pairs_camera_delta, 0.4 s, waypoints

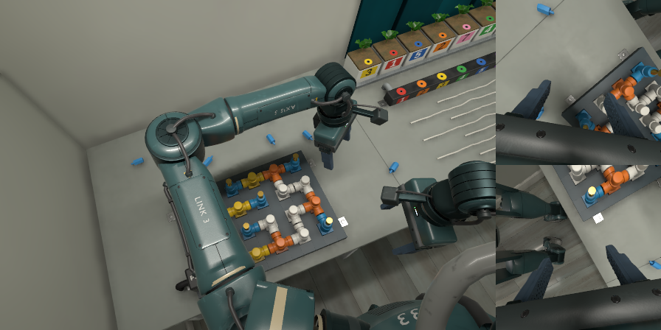R 288 123 625, -15 44 89, -8 -90 43, 80. L 209 -35 744, 26 53 81, -54 77 -34, 79. Base. Camera 798, -6 -44 -90

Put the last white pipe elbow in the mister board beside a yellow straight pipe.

R: position x=+0 y=+0 z=+0 | L: position x=+12 y=-21 z=-28 rotation rx=+1.0 ry=-2.7 rz=-3.0 | base forward=+0 left=+0 turn_left=+0.0
